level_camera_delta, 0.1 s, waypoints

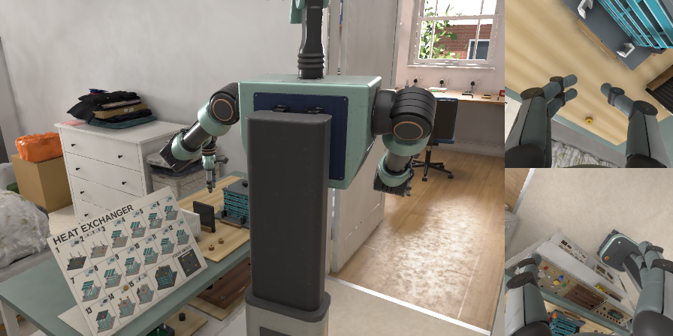R 522 585 1406, 0 100 -1, 14 -1 -99, 126, tips 0 -80 143, 12 78 144, -12 79 144. L -198 648 1598, 0 100 0, 2 0 -100, 34, tips 0 26 145, 12 -25 146, -12 -25 147. Base. Camera 759, -1 33 94, 100 3 0

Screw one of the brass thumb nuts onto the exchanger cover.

R499500499501500499500t500501500i500500500m500500500 L439513494500474500501t500500500i500500500m500500500 B500500500
